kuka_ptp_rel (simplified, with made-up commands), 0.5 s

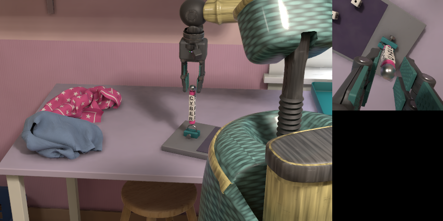R joints 124 30 67 97 -61 -83 -93, 737 -61 203, 0 0 -100, 47 88 0, 30. Torso joints 433. Camera -774 502 870, 86 -27 -43, -30 -95 -1

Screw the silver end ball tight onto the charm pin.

PTP_REL {A1 -0.29, A2 0.25, A3 0.56, A4 0.09, A5 -0.40, A6 -0.25, A7 -1.33}
GRIP(12.8)
